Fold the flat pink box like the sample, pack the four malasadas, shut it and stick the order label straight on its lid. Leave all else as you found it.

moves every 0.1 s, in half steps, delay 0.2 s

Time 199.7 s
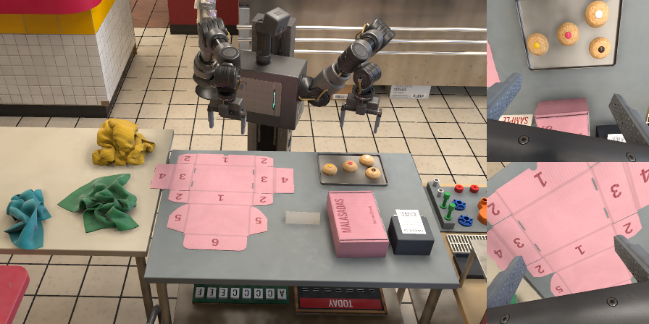C538 R490776641500600500595500469110e475715716 L609774641500600500595500469110e629710701

hold
E492504
E470514
E438529
E404545
E376558
E357567
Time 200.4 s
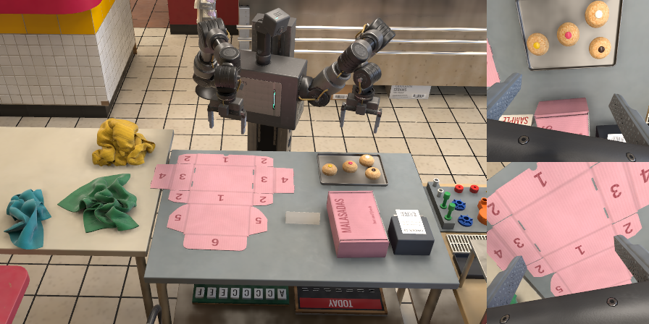C538 R490776641500600500595500469110e475715716 L609774641500600500595500469110e629710701

E350570
E354569
E371561
E399547
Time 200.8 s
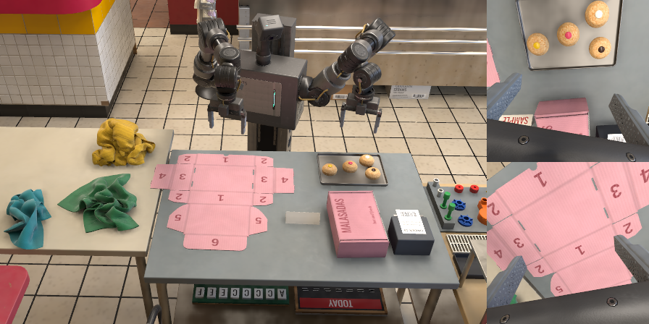C538 R490776641500600500595500469110e475715716 L609774641500600500595500469110e629710701

E434530
hold
hold
hold
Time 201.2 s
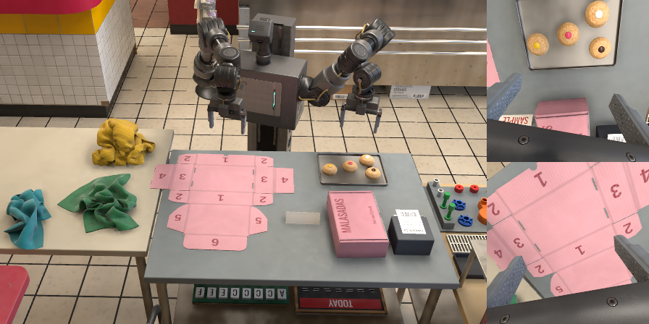C538 R490776641500600500595500469110e475715716 L609774641500600500595500469110e629710701

hold
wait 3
R500498500 L500496500
R500490500e500492500 L500490500e500492500
R500482500e500482500 L500482500e502482499
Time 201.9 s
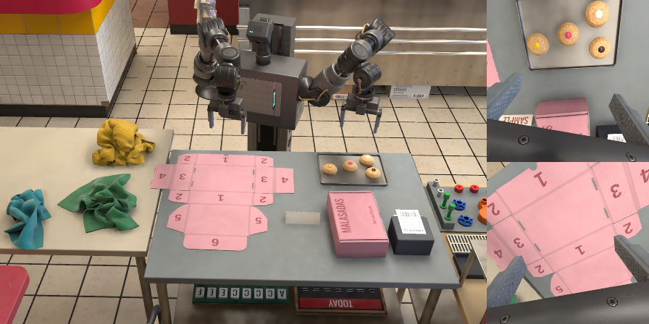C538 R490776641500600500595500469110e475715716 L609774641500600500595500469110e629710701

R500472500e500470500 L500474500e502472499
R501466502e500464500 L499466503e502466499
R498458501e500458500 L498458501e500458500
R498450501e500454500 L500450500e496452501
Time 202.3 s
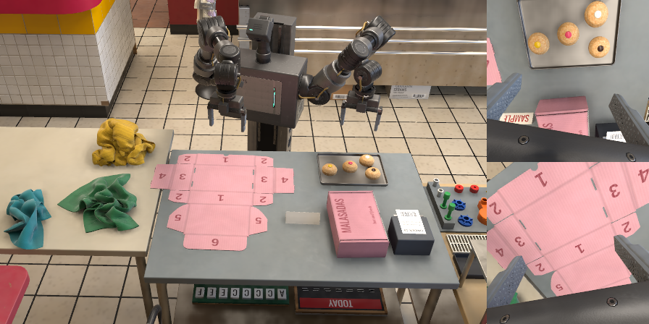C538 R490772641500600500595500469110e475712716 L609771641500600500595500469110e628707701

R500442500e503452501 L500442500e490448503
R500446500e503454501 L500444500e492450502
R500452500e500454500 L500452500e498454501
R498454501e500454500 L500454500e500454500
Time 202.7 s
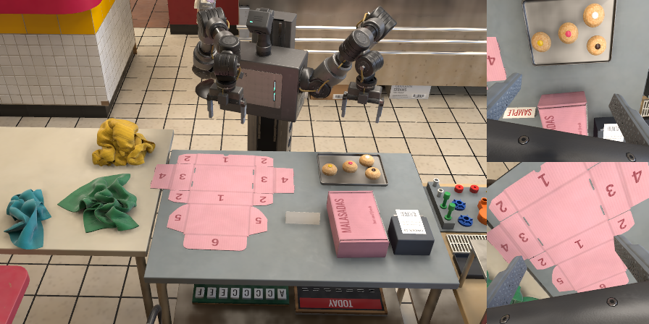C538 R490763641500600500595500469110e475703716 L609761641500600500595500469110e628698702

R500452500e500454500 L500454500e500454500
R501456502e500456500 L500456500e502456499
R501456502e500456500 L501456502e502456499
R500458500e500454500 L501456502e502456499
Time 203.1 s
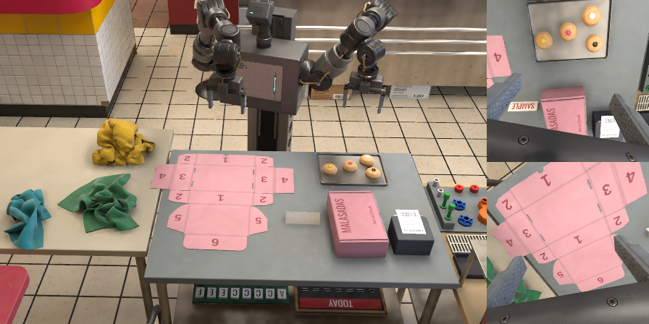C538 R490753641500600500595500469110e475694716 L609751641500600500595500469110e627689702

R500454500e500454500 L500454500e500454500
R498456501e500454500 L500454500e500454500
R500452500e500454500 L500452500e498454501
R500454500e500456500 L498454501e500456500
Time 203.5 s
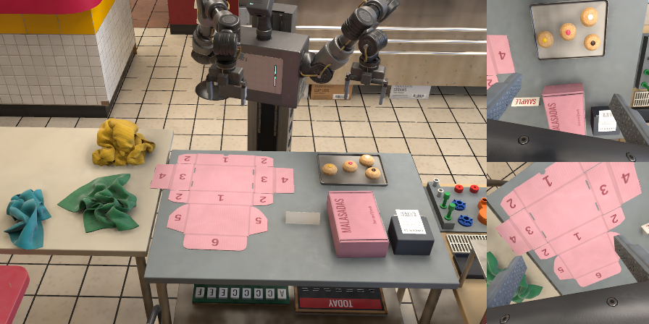C538 R490744641500600500595500469110e475685716 L609743641500600500595500469110e627680702

R500454500e500456500 L498456501e500456500
R498458501e500456500 L500458500e502456499
R498456501e500454500 L500454500e500454500
R500456500e500454500 L500454500e502454499
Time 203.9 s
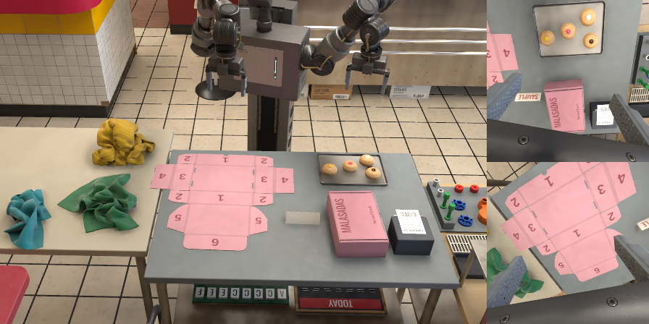C538 R490736641500600500595500469110e475676716 L609735641500600500595500469110e627671702

R501452502e500454500 L500454500e500454500
R501456502e500454500 L501456502e502456499
R500454500e500456500 L501454502e500454500
R500454500e500456500 L500454500e500454500
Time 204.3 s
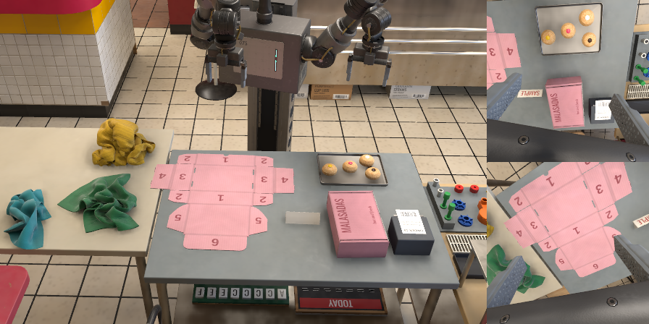C538 R490727641500600500595500469110e475667716 L609726641500600500595500469110e627662702

R500454500e500454500 L500454500e498454501
R500456500e500454500 L498456501e500456500
R498454501e500456500 L498454501e500454500
R498454501e500454500 L500454500e500454500
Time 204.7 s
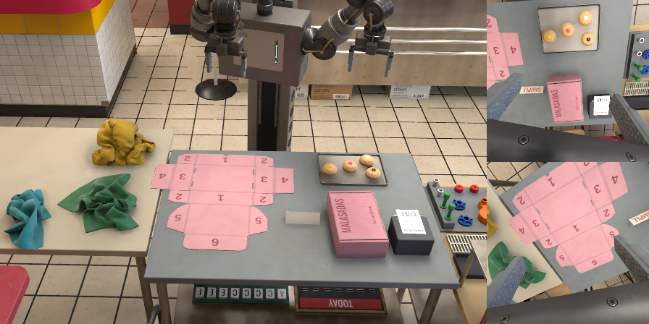C538 R490717641500600500595500469110e475658716 L609716641500600500595500469110e627653702

R500456500e500454500 L500456500e502456499
R500456500e500454500 L500456500e502456499
R500454500e500454500 L500454500e500454500
R501456502e500454500 L500456500e502456499
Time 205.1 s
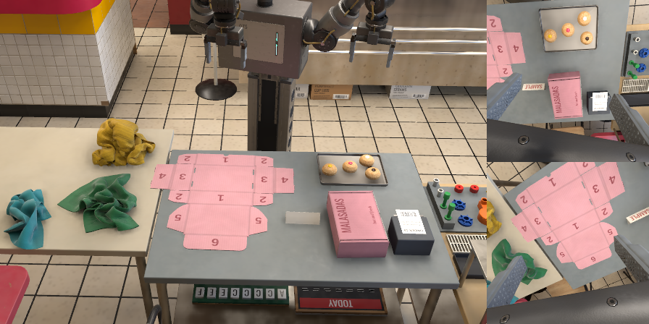C538 R490709641500600500595500469110e475649716 L609708641500600500595500469110e627644702

R498462501e497454499 L498460501e506458498
R498470501e497458499 L499470503e510464499
R500478500e497470499 L500478500e506474500
R500486500e500484500 L500488500e502486499
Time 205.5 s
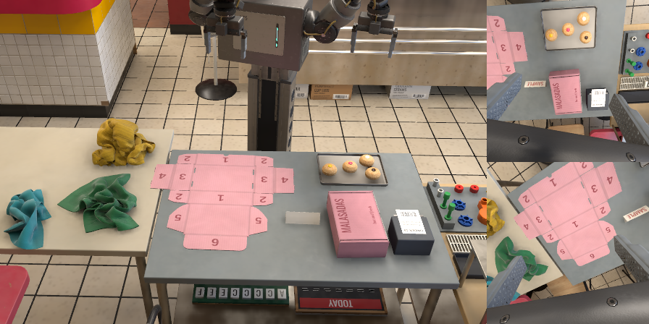C538 R490700641500600500595500469110e475640716 L609698641500600500595500469110e628635701

hold
R500498500
hold
hold
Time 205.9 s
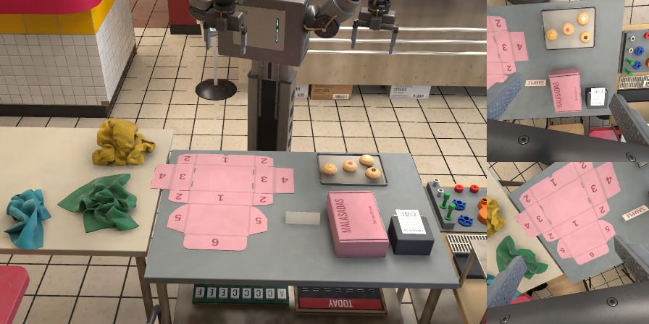C538 R490697641500600500595500469110e474636716 L609696641500600500595500469110e629632701

B500500504
B500500517
L501498502 B500500536
R504498501 L505498503 B500500551
R509498502 B500500555
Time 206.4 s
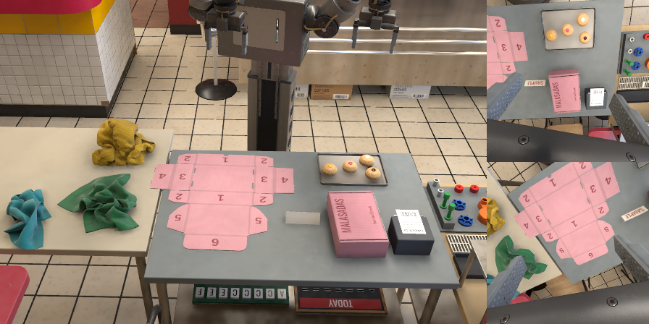C538 R492697641500600500596500471110e475636715 L611696642500600500596500471110e630632703

L507500503 B500500548
B500500533
R492500499
R488500498 L487498496
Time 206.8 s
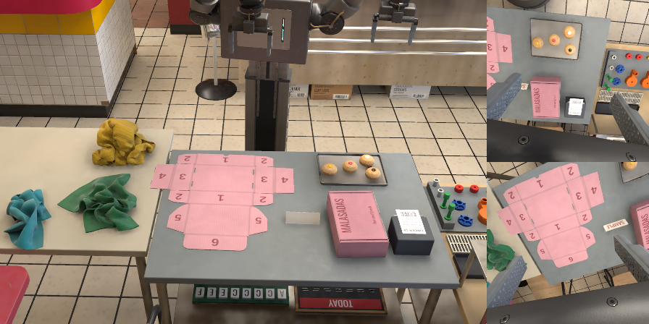C538 R513697637500600500599500485110e484636708 L630696656500600500599500485110e639632719

L489498495
hold
hold
hold
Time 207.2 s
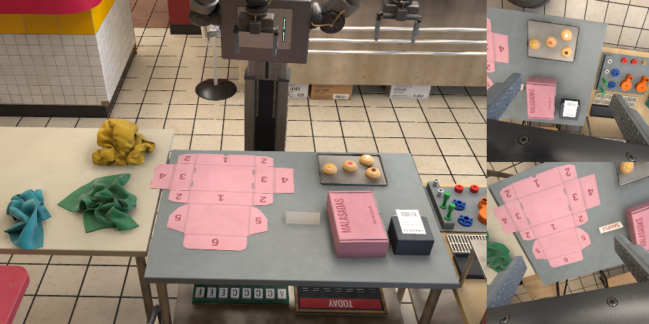C538 R514697636500600500599500487110e486636707 L631695658500600500599500487110e640632721

hold
R496500501
hold
hold
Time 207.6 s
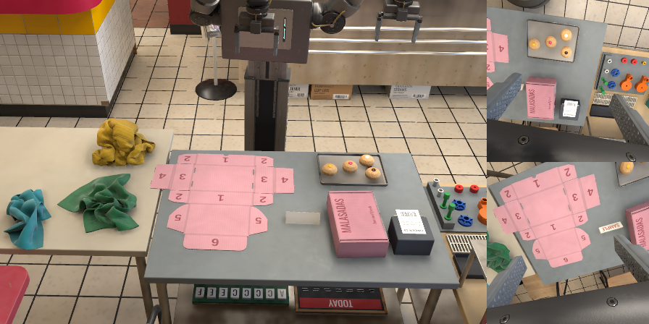C538 R515697636500600500599500487110e486636707 L632696658500600500599500487110e639632721

hold
hold
L504502501
L511504505498504500500
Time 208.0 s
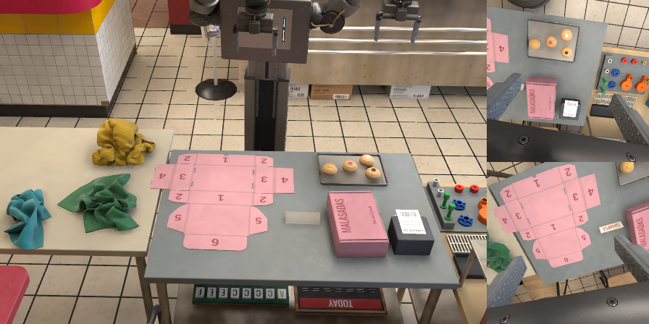C538 R514697636500600500599500487110e485636707 L631695658500600500599500487110e639632721

L519508508498506500500
L532514512496510501500
L543522517496512503500
L549530522494518503500
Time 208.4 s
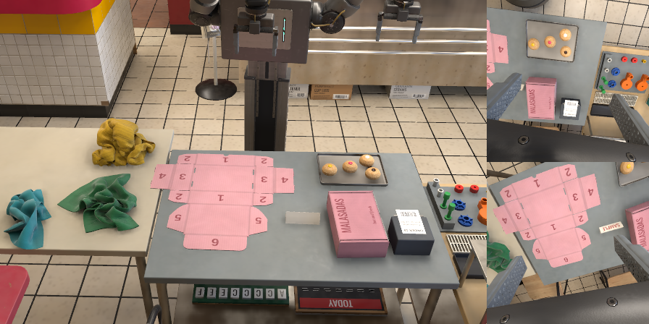C538 R514697636500600500599500487110e485636707 L633696658500600499599500485110e641632722

L553538523492520503500
L554546525492524503500
L552556525490530503500
L548568524490536503500
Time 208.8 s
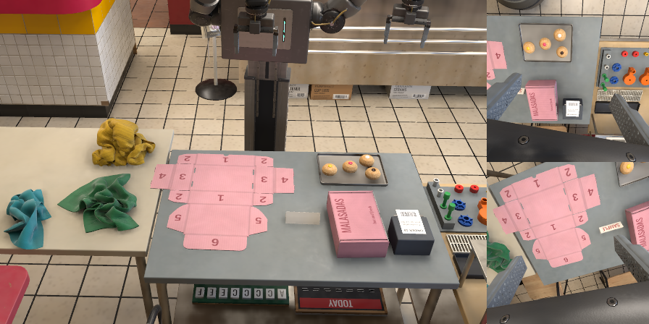C538 R514697636500600500599500487110e485636707 L643702662498600495597501474110e651638728

L539580521488540504500
L528590516486544504500
L511598509482550504500
L492604501480558505500
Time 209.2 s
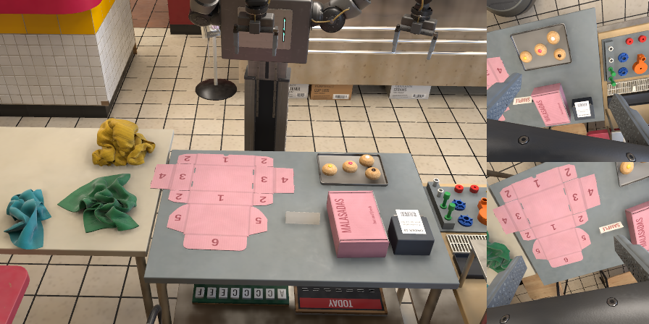C538 R514697636500600500599500487110e485636707 L652715667493599490588501453110e665650736

L471606492478562505500e561618504
L447606483474566505500e556630493
L426602471472568506500e545634474
L402594462469570508500e533636457
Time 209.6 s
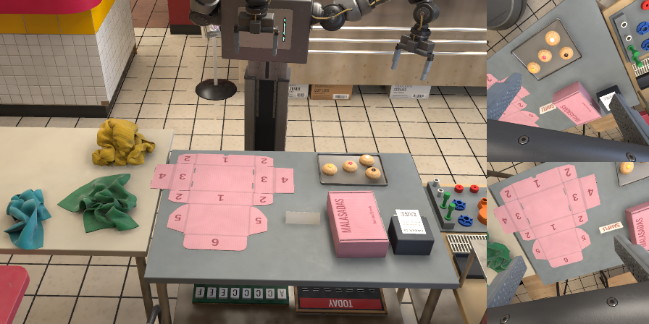C538 R514697636500600500599500487110e485636707 L652735667484597481564496423110e678671740

L384584459469568510500e518634439
L367572455472566514500e504624423
L359560454476562515500e490612407
L355552458482556516500e476598394
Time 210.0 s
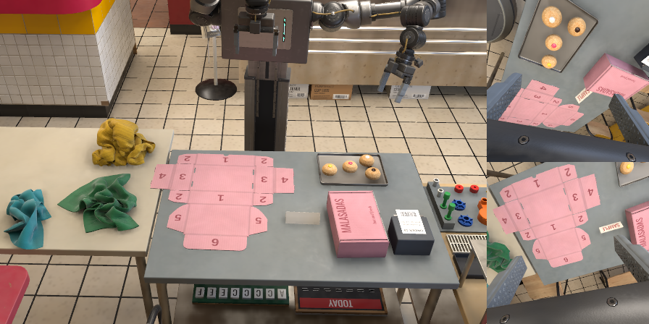C538 R514697636500600500599500487110e485636707 L634754661468591473524480405110e685698733

L354542461486554514500e463574390
L352532465487554510500e450550378
L355522471487554506500e439526375
L356516479486554500500e429512376
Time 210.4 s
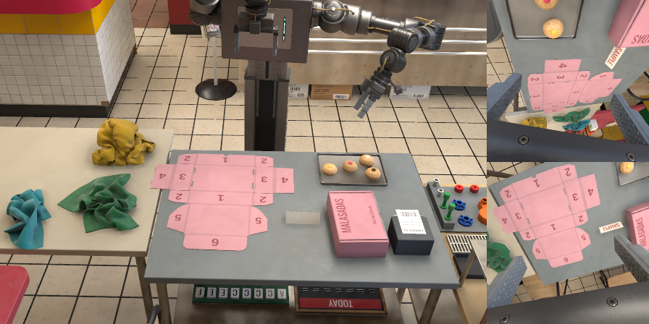C538 R514697636500600500599500487110e485636707 L609765653450584477491469405110e681718712

L367514485485554494500e422488379
L380510490482554488500e417470388
L394508494480554485500e412452395
L411508496477552481500e411442409
